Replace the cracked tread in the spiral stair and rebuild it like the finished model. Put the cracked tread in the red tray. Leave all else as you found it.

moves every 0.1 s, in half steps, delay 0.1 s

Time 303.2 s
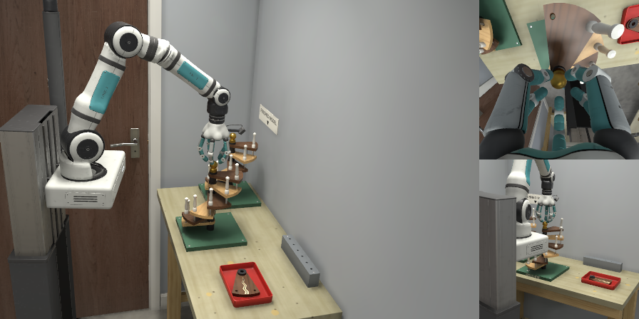C522 R489671674498600501427500432045t500470647i528491647m518524647r482525647l471491647e412560628

R507426431500486500500t500490500i510497500m506508500r494508500l490497500
R507442416500486500500t500489500i511497500m507509500r493509500l489496500
R509460413500484500500t500489500i511497500m507509500r493509500l489496500
R512478420498484499500t500489500i511496500m507510500r493510500l489496500
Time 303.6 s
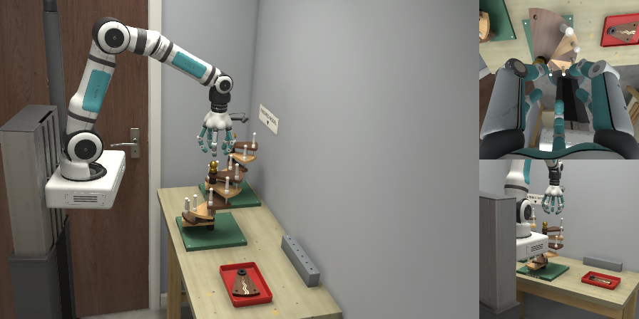C522 R491659658498600502435500424070t500456647i541487647m525534647r475535647l459487647e405557620

R521494457498482499500t500489500i511496500m507510500r493510500l489496500
R531504498498478499500t500489500i511496500m507510500r493510500l489496500
R541518541498476499500t500489500i511496500m507509500r493509500l489496500
R546530570498476499500t500491500i509497500m505508500r495508500l491497500
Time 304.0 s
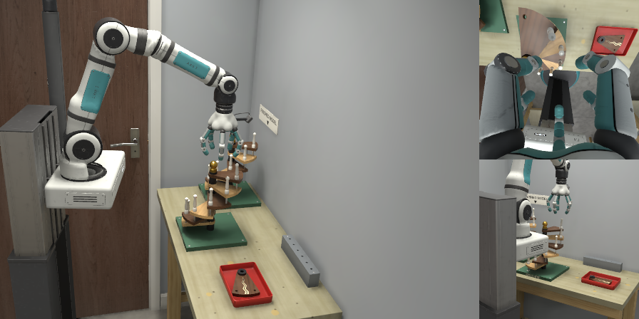C522 R497660656498600501447500415099t500442647i554482647m534546647r466546647l446482647e411559621

R541544576501478498500t500495500
R533556566501482498500
R521568548501488498500r499501500
R513574536
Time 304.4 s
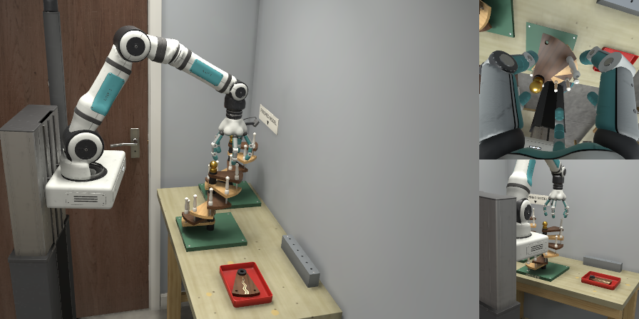C522 R505672671499600500460499409109t500437647i559481647m536551647r464551647l441480647e423566630

R504568521
R500552511
R497528501
hold
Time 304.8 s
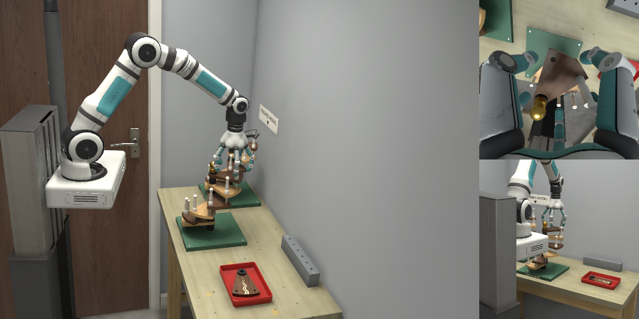C522 R506683675499600500460499408109t500437647i559481647m536551647r463551647l441480647e428570634

hold
hold
R499516497
R499532497
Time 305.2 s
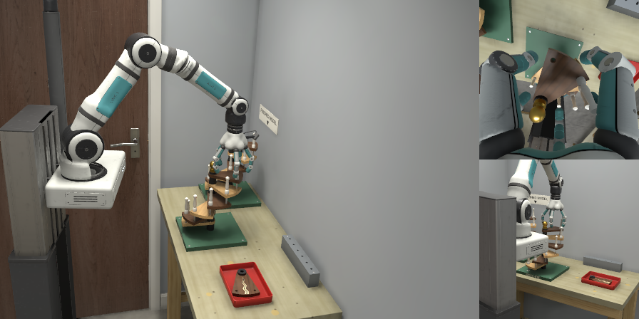C522 R506685674499600500460500408109t500437647i559481647m536551647r463551647l441480647e429570634

R497538497
R499532497
R497520497
hold
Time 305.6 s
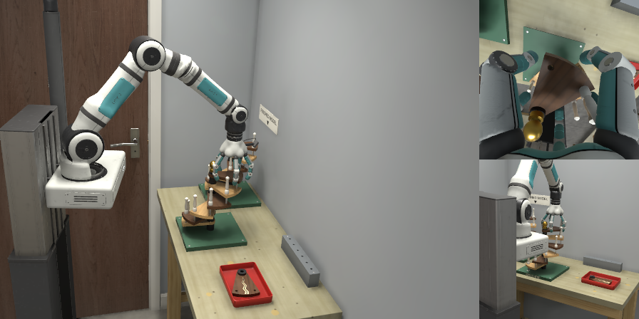C522 R506692674499600500460500409110t500437647i559481647m536551647r463551647l441480647e431572635

Rm501500499
Rt500502500i499501500r500499500l501501500
Rt500505500i496502500r502496500l504502500
hold
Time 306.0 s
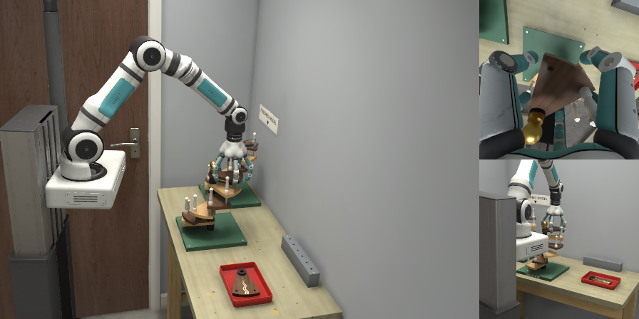C522 R506692674499600500460500409108t500439647i558481647m537551646r464550647l442481647e431572635

Rt500504500i496501500m500501500r503496500l505501500
Rt500504500i495501500r503496500l505501500
Rt500504500i495501500r503496500l501500500
Rt500505500i495501500r503496500l499500500
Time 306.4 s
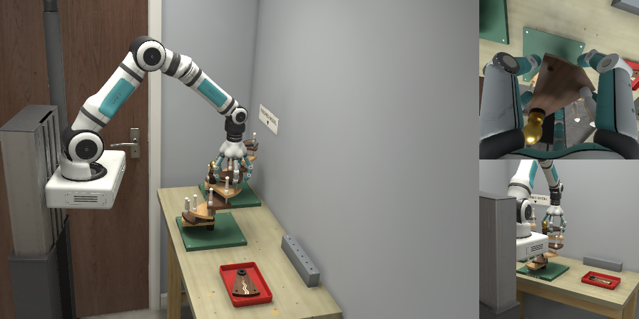C522 R506692674499600500460500409101t500445647i553483647m537552646r467546647l445482647e431572635

Rt500505500i495502500r500500499
Rt500500499i495502500r500501500
Rt500503499i496501499m497495500r503495499l505502499
Rt500511498i485504497m490485499r511485497l516506498
